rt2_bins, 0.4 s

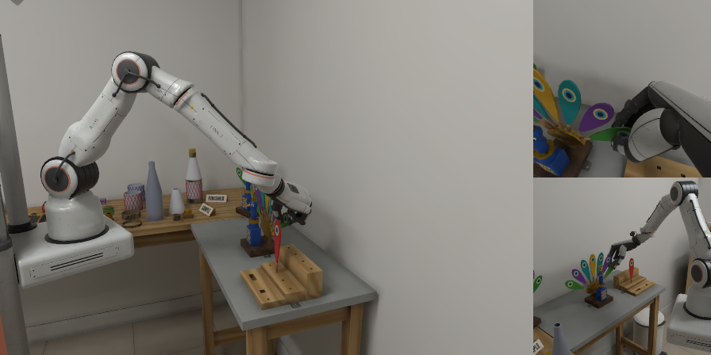R 609 -320 169, 22 47 -85, 93 -37 4, 7, tips 22 52 176, 34 80 178, 9 80 178, -14 57 94, -30 56 85. Base. Camera -216 -1137 578, 66 72 -23, 74 -67 0

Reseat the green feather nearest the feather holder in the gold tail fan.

0 128 127 129 128 129 128 255 128 132 128 128 124 128 128 124 128 128 128 128 128 128 128 128 128 128
